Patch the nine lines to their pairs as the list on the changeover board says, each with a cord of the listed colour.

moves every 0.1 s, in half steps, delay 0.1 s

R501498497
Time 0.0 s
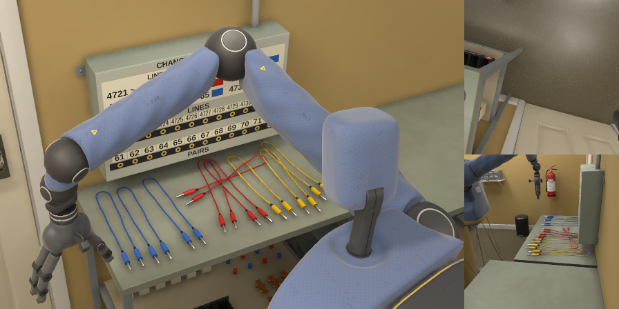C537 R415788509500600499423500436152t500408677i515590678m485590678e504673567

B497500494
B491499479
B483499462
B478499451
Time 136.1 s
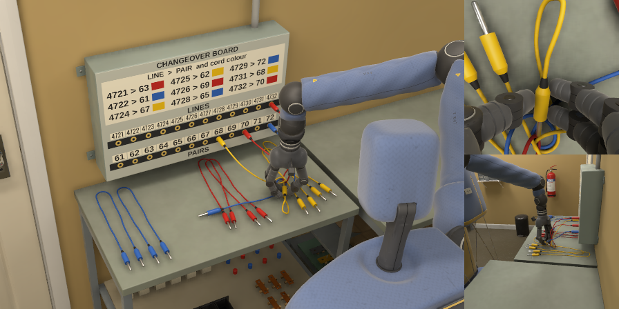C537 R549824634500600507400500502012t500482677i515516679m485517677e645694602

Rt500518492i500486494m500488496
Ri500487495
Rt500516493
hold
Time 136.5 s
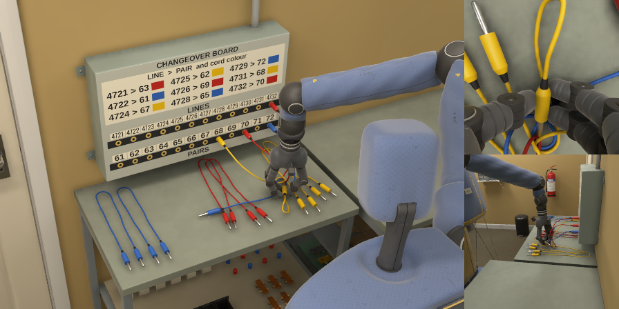C537 R549824634500600507400500502009t500485676i515515678m485517677e645694602

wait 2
R501488497
R501472497497498499500
R498448501498496501500
R496426506498494501500e508468488
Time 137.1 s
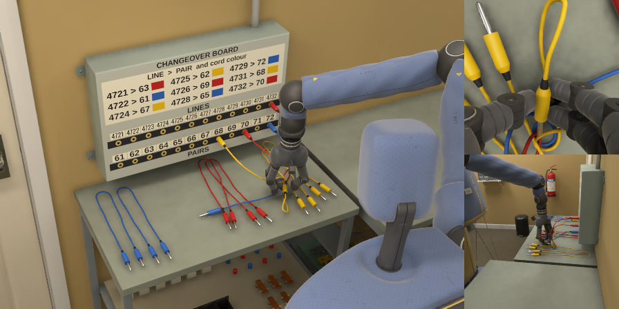C537 R549820634500600506400500500009t500485676i515515678m485516677e646692601

R491406514497486499500e496454484
R484392524497478499500e487448484
R479392534499472498500e479450485
R475398545500468500500e471454486
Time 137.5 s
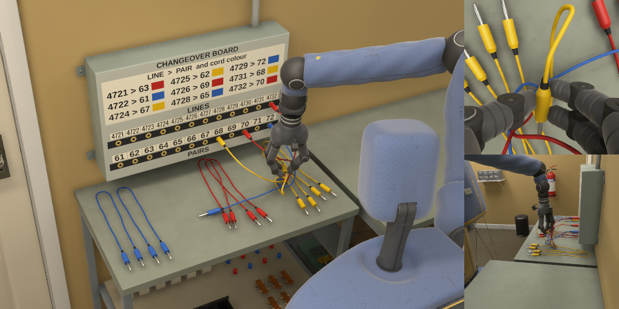C537 R546799638499600504401500487009t500485676i515515678m485516677e644680597

R473404552500468500500e460456486
R471408561502468499500e454458486
R467430569509472501500e454472492
R465454574515476505500e465490499
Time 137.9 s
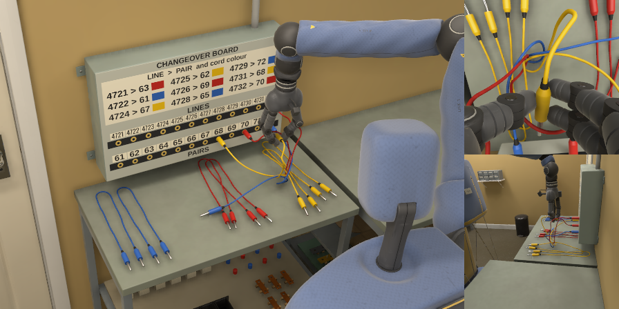C537 R540779652498600505407500463009t500485676i515515678m485516677e636671594

R472480560516486507500e484504504
R482496542514494507500e496510506
R492502518e502510506
R498498501504500500500e500510504
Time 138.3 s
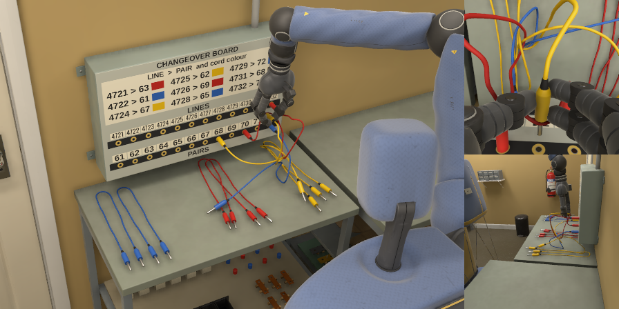C537 R535776664493599513411499455009t500485676i515515678m485516677e634671594

R499496496504500500500e500508504
hold
hold
R495498504503500503500
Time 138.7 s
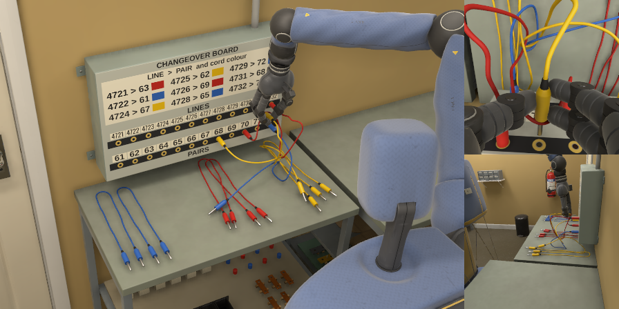C537 R535776664493599515411500454009t500485676i515515678m485516677e634671594

R493500509508500503500
R492500512508498503500
R490498513
R491496514
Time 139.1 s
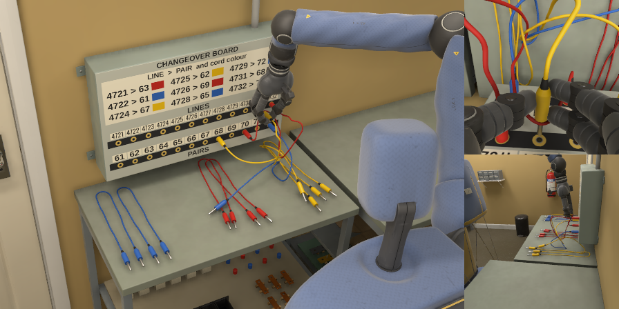C537 R534777667490598519411500454009t500485676i515515678m485517677e634672595

R490496513
R491494514
R491494514
hold
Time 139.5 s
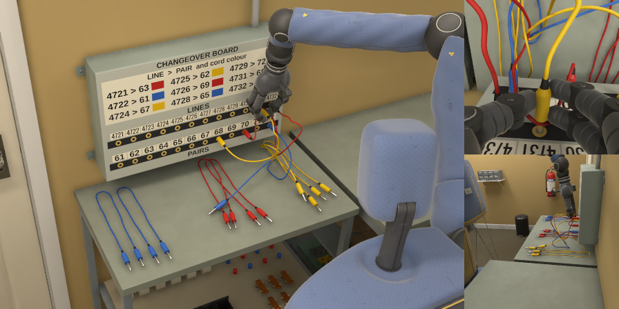C537 R532777671490598519411500453009t500485676i515515678m485517677e631673596

hold
hold
hold
R499498496497496499500t500513494i500489495m500490496
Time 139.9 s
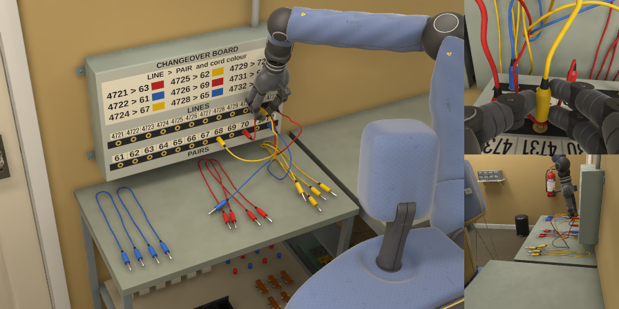C537 R532777671490598519411500454009t500485676i515515678m485517677e631673596

R501498493492492497500t500506497i500495497m500495498
R503498490491490495500t500497499i500502499m500501500
R502498488491488493500t500494500i500504500m500503501
R501498491m500504501
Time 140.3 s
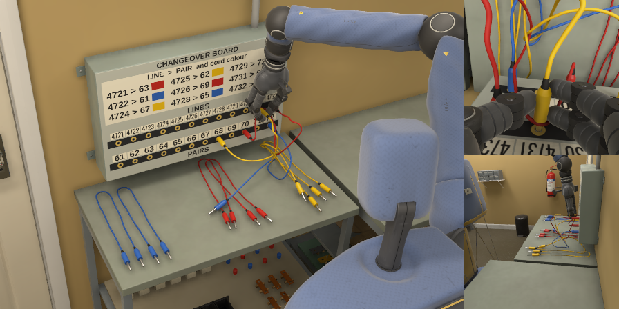C537 R532777670492599513415500448012t500483676i515517678m485517677e627673596

Rt500496501m500504501
Rt500499500m500504501
Rt500504500i500495500m500497501
Ri500495500
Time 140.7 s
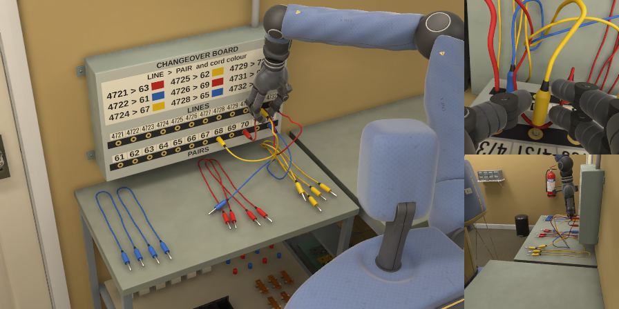C537 R532777670493599511416500446018t500478676i515519678m485519678e627673596

Rt500504500i500495500m500495500
Rt500504501i500495500m500494500
Rt500499500i500500499m500494500
Rt500508497i500493497m500493497
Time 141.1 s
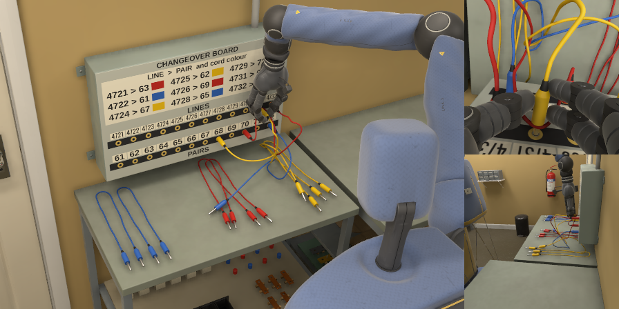C537 R532777670493599511416500446011t500482677i515515679m485515679e626673596

Rt500524489i500481492m500481492
Rt500537479i500471486m500471485
Rt500539476i500469484m500469483
hold
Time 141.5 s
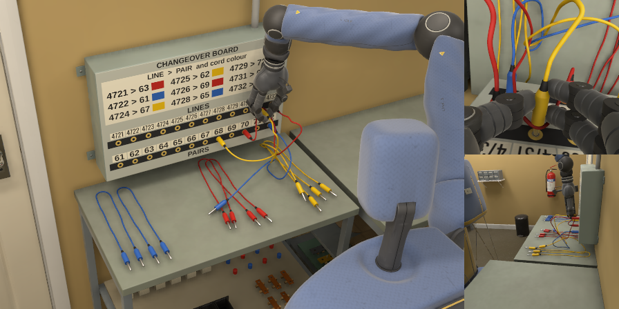C537 R532778670493599511416500446007t500484676i515513677m485513678e627673596

R498496501
R494494507
R491492510e479502502
R490494513e477504503
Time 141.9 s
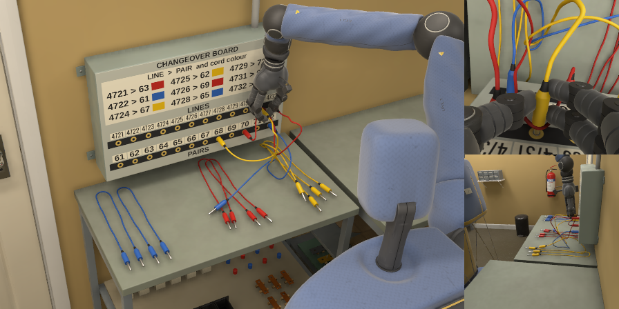C537 R531777671493599511416500446006t500485676i515513677m485514678e625672596

R491494514e478506504
R490494517
R490494513
R493494509
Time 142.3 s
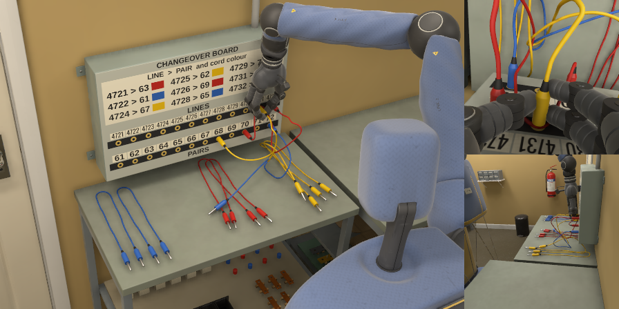C537 R530777673494599510416500446006t500485676i515513677m485514678e622673596

hold
hold
R491496510
R492496512
R492492512
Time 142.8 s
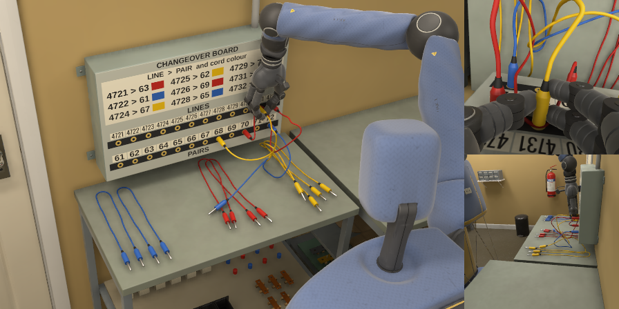C537 R530778673494599510416500446006t500485675i515513677m485514678e621673596

R492490512
hold
R493492514
R490494513
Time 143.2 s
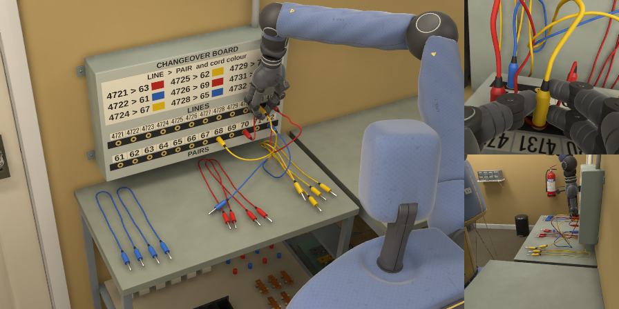C537 R531777673494599510416500446006t500485675i515514677m485514678e621673596

R487494510
R489494511
hold
R492494512
R492492512
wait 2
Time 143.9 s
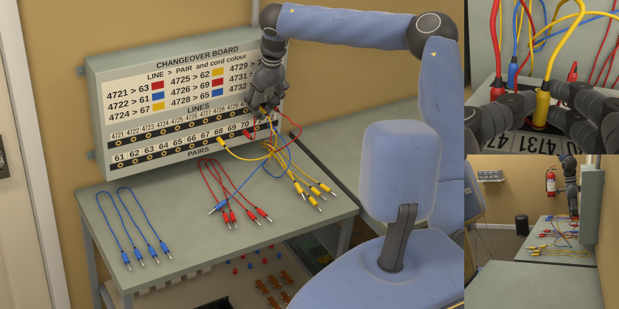C537 R530778673494599510416500446006t500485675i515514677m485514678e621673596

R493492505t500533481i500472487m500471486
R497492499t500519491i500485494m500484493
R497492499t500499499i500502499m500502498
R497492499t500492501i500508500m500508500
Rt500492501i500509500m500508500
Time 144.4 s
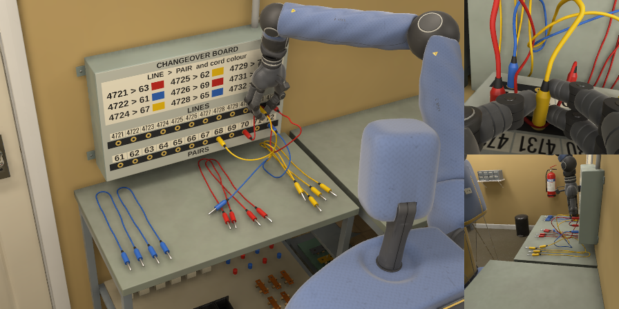C537 R531777673493599511416500446010t500483675i515515677m485515677e622673596

Rt500492501i500508501m500508501
Rt500497501i500503501m500508502
Ri500500501m500508502
R498498494501500502500i500499500m500508502
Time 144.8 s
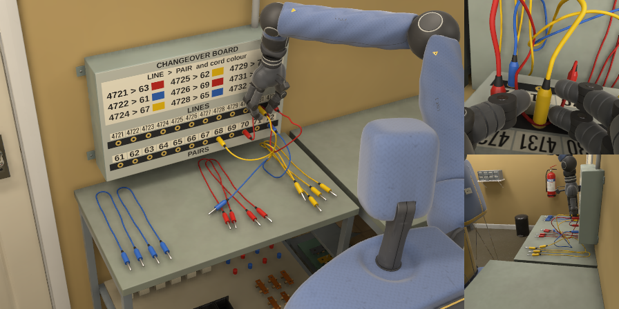C537 R531777673493599511416500446022t500477676i515523678m485519677e623673596

R499502492503502501500m500508502
R499502492503502503500m500508502
R499502492i500499500m500508502
Rm500502501
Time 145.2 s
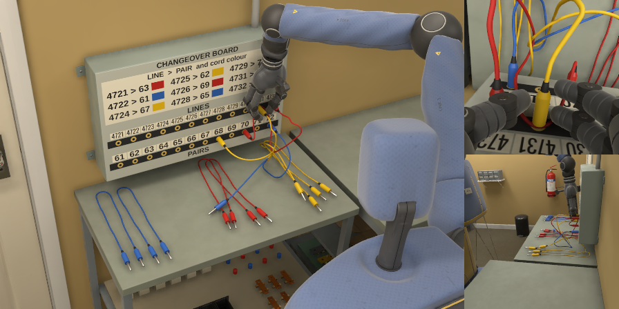C537 R530778672492599513415500447024t500477677i515522678m485525679e625673596

Rm500497500
R499498498502502499500m500495499
hold
R501496497500500500500
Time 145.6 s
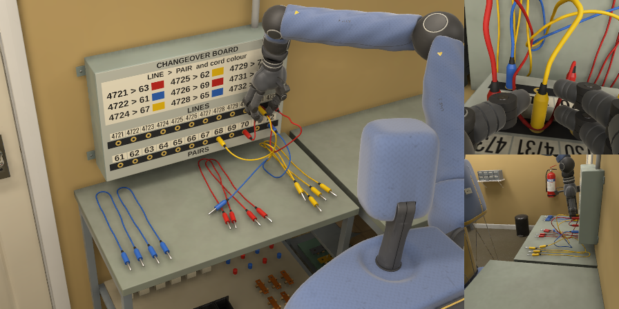C537 R530778672492599514415500448023t500477677i515521678m485523679e625673596

hold
hold
R501494497497498497500t500499500
R499492498491496495500t500504500i500495500m500496500
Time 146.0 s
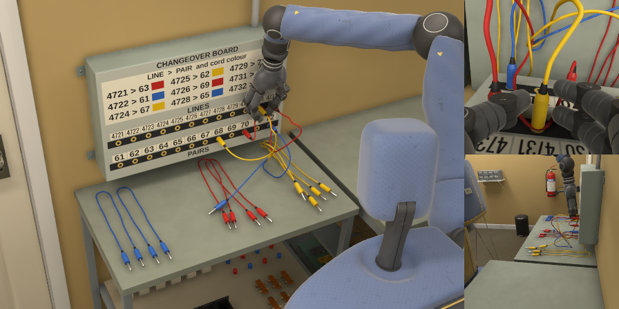C537 R531778672492599513415500448022t500477677i515521678m485522678e624673596

R497492497t500505500m500495500
R499494496i500495500m500495500
Rt500505500i500494500m500495500
Rt500500499i500495500m500495500
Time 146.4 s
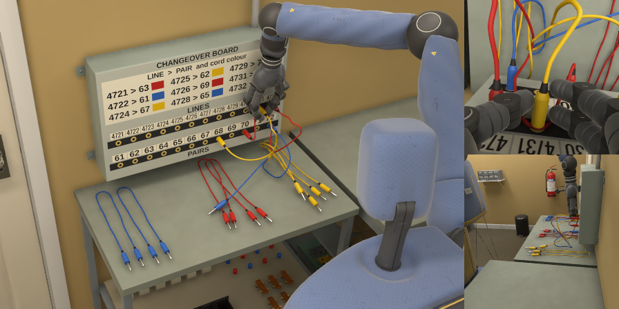C537 R531777672494599509416500446013t500482677i515517678m485518678e622673596

Rt500499500i500494500m500494500
Rt500507498i500494498m500494498
Rt500523490i500483492m500484492
Rt500536480i500473485m500474486
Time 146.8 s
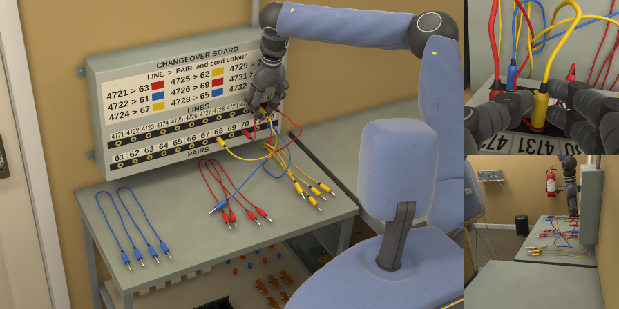C537 R531777672494599509416500446009t500482677i515513679m485514678e622673596

Rt500539476i500470483m500470484
hold
hold
hold
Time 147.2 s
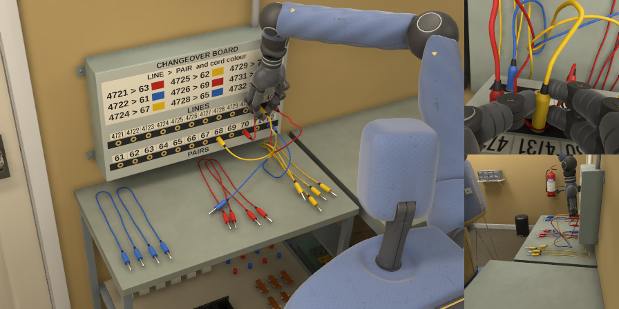C537 R531777672494599509416500446005t500485675i515512678m485514678e622673596

Rt500537478
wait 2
R496496501
R495498504
R493496509
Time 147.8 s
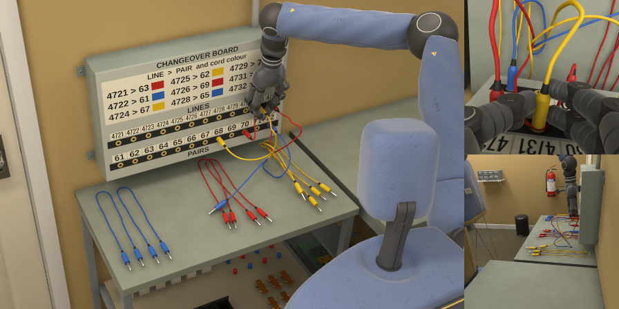C537 R531778672494599509416500446005t500485675i515512678m485514678e622673596

R491496514
hold
hold
R491500514
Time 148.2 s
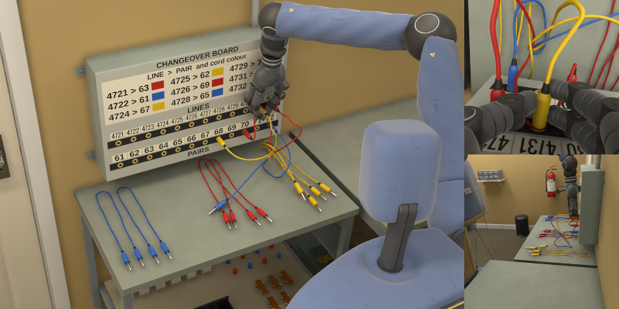C537 R531778673494599509416500446005t500486675i515513678m485514678e620674597

R490500517
R489496515
R489492515503502501500
hold
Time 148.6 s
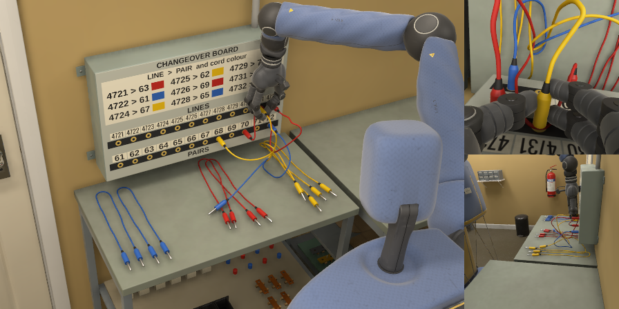C537 R531778673494599509416500446005t500486675i515513678m485515678e620674597

R491496516
R489496515
R486496514
hold
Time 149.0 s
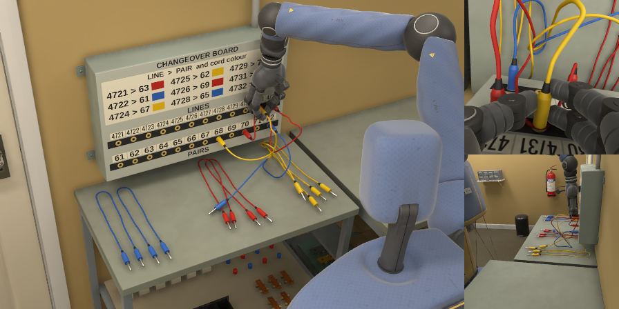C537 R531778673494599509415500447005t500486675i515513678m485515678e620674597

R489496515
Re488500498
R489494515
hold
hold
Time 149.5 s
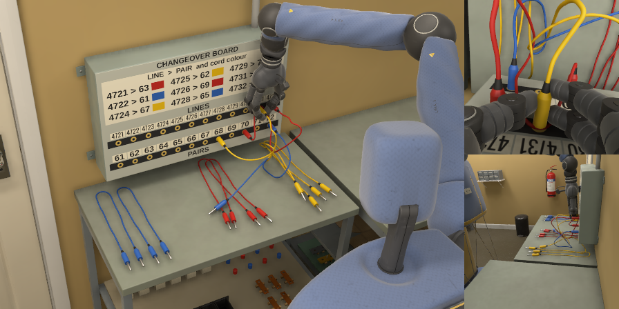C537 R531778673494599509415500447005t500486675i515513678m485515678e619674596

R491496510
R494496507
R497498503
R499498498
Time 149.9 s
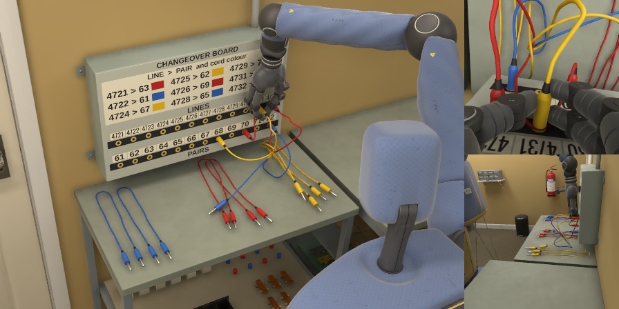C537 R531778673494599509415500447005t500486675i515513678m485515678e621673596

R500498496
R503498490
R504498488
R506498483
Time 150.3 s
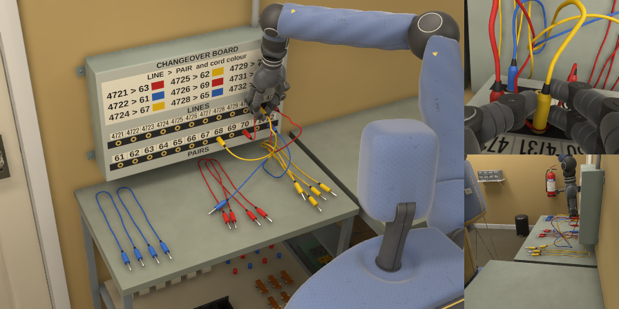C537 R531778672494599510415500447005t500486675i515513678m485515678e623673596

R507498480
R509498479
R506498483
hold
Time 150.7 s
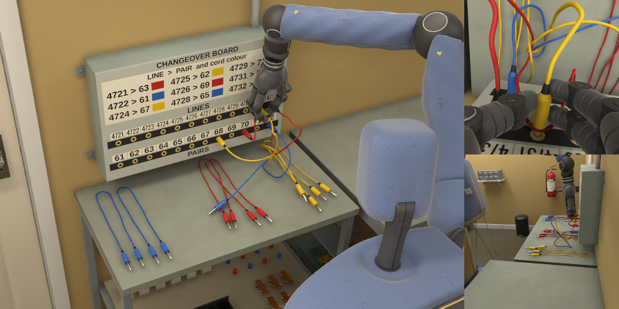C537 R532778670494599510415500447005t500486675i515513678m485515678e626672596

hold
hold
hold
R499498498
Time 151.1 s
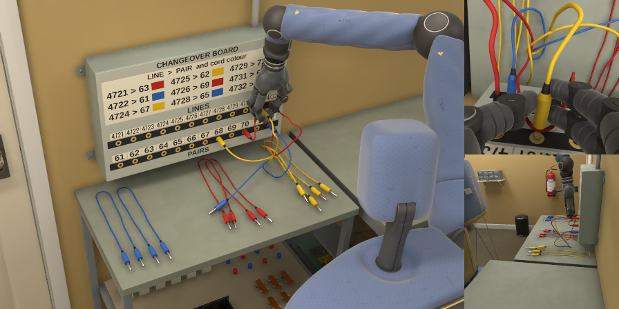C537 R533778669494599510415500447005t500486675i515513678m485515678e626672596

Rt500534480i500471485m500471486
R503498492t500530484i500475488m500475489
R505498485t500527486i500477489m500477490
R508498482t500525488i500479491m500479491
R509498479t500523489i500480491m500480492
R510500472497500497500t500522489i500481491m500481492
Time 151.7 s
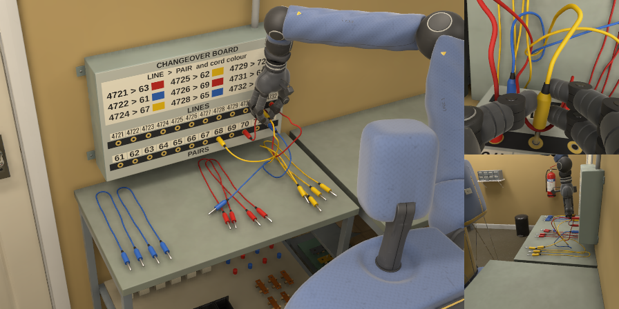C537 R534778667494599510415500447006t500486675i515513678m485515678e629672595

R513502463491500495500t500522490i500481492m500482492e497496499
R519506450486500493500t500521490i500482492
R523512439483500490500
R524520437482500488500
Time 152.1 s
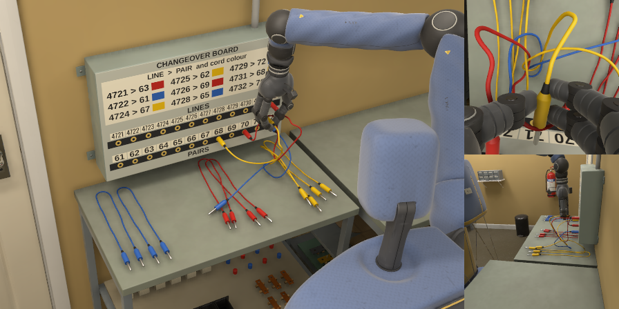C537 R538780658498600503415500447006t500486676i515513678m485515678e630671595

R522526437482500488500t500520491m500483493
R521530440483500490500i500483493
R522534442485500489500e488514507
R523536444486500491500e488514507
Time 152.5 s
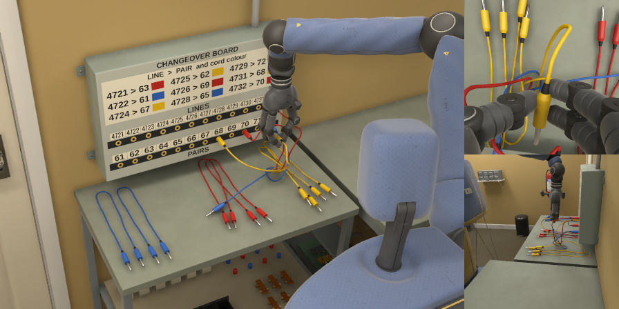C537 R543787644506599490415500447006t500485676i515513678m485515678e629673596

R523536444486500491500
R519530451488500492500
R512522465491500495500e486504503
R507510480494500496500e485496500
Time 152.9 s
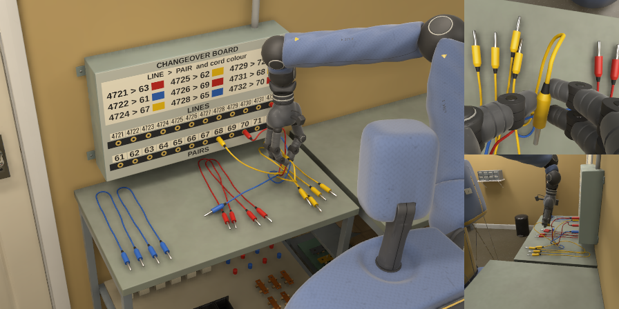C537 R548795633512598482415500447006t500485676i515513678m485515678e629675597

hold
hold
hold
hold
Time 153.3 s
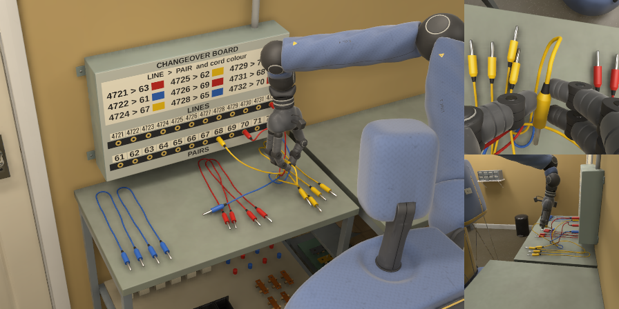C537 R548795632513597480415500447006t500485676i515513678m485515678e628674597

R498482501503500503500
R495464504509500507500
R495440509514500509500
R494422517520500513500
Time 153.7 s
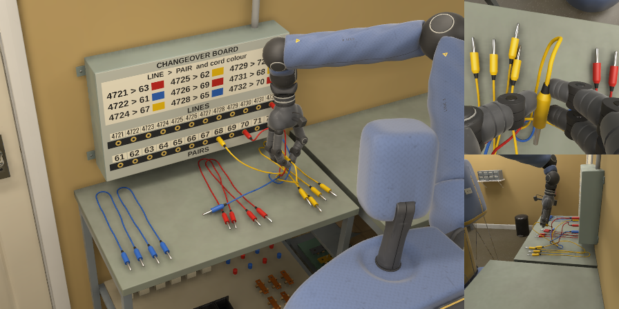C537 R548791633510598484415500447006t500485676i515513678m485515678e633671594

R488420529523500515500e543468479
R481428544523500515500e527474481
R471454561518500512500e498492494
R463484575512500508500e473508508
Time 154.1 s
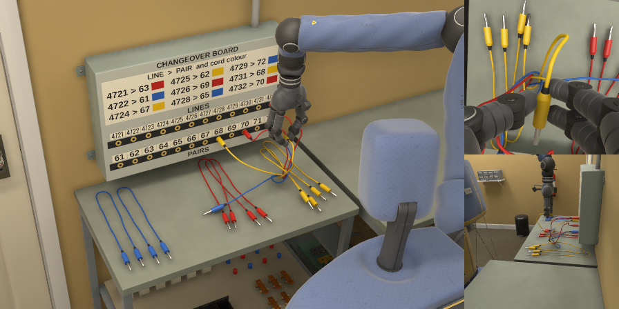C537 R545775642499600501415500447006t500485676i515513678m485515678e639665590

R463500579509500505500
R467508573
R476510555504500500500
R484506535
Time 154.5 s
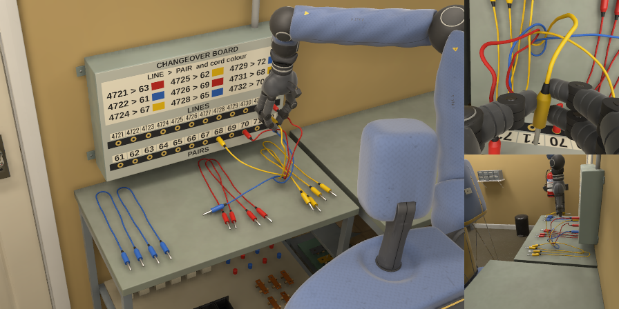C537 R537776660496600505415500447006t500485676i515513678m485515678e629668594

R493500514
R498498501
hold
hold
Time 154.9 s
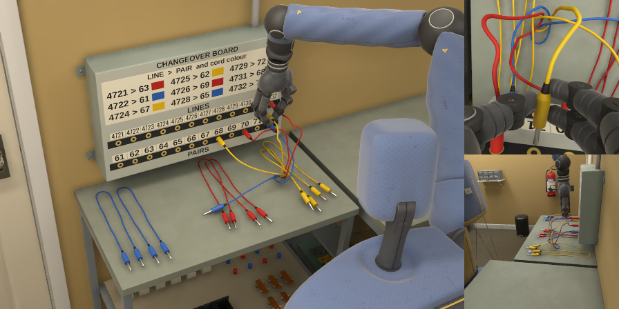C537 R536776663496600506415500447006t500485676i515513678m485515678e628669594

hold
hold
R497498503
R493500509
R491500510
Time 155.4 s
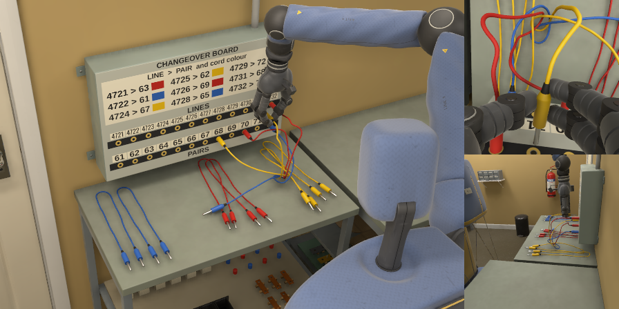C537 R535777664496600506415500447006t500485676i515513678m485515678e626670594

R491498510
R492498512e477504503
R492496512
R490494513
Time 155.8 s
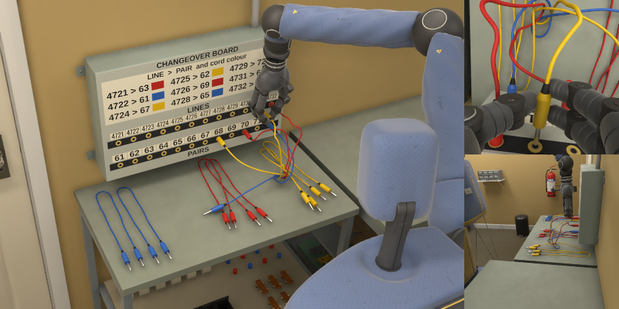C537 R534777667496600506415500447006t500485676i515513678m485515678e623670595

R492496512
R492498512
R492496512
hold
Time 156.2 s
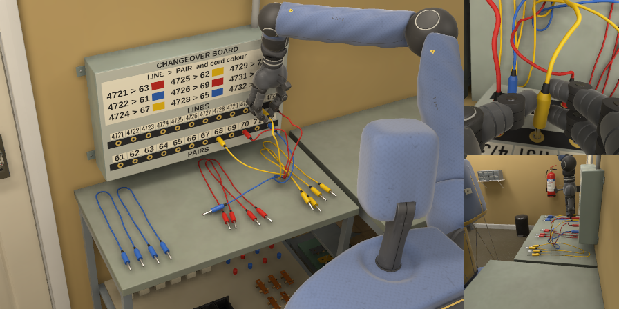C537 R532777670496600506415500447006t500485676i515513678m485515678e619671595

hold
hold
R497496503503502503500t500529484i500475488m500475489
R494496507506502504500t500536478i500470484m500470485
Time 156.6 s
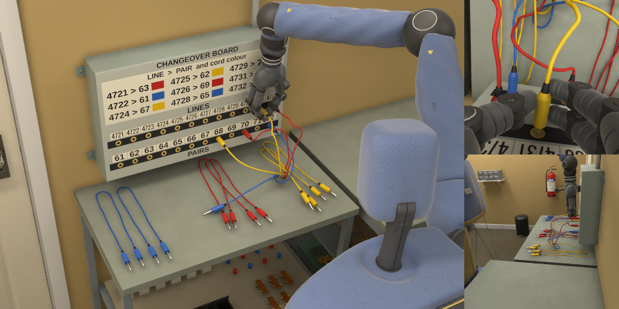C537 R532777671496600506415500447006t500486676i515513678m485515678e620671595

R493496509505502502500i500469483m500469484
R492494512
R491494514
R490494513
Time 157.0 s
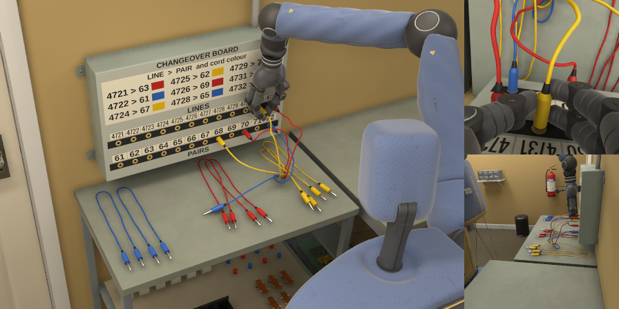C537 R531777673495600509415500448005t500487675i515513678m485515678e619672596

R494494507
hold
hold
R498494501i500470484
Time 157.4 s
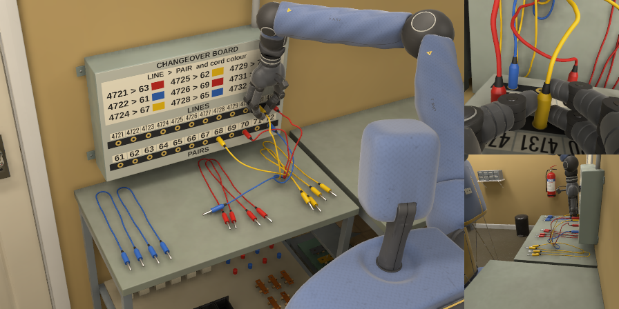C537 R530778674495600508415500447005t500487675i515513678m485515678e618672596

R499494498t500526486i500477489m500477489
Rt500507496i500494496m500493496
Rt500493501i500506500m500504500
Rt500491501i500508500m500506500
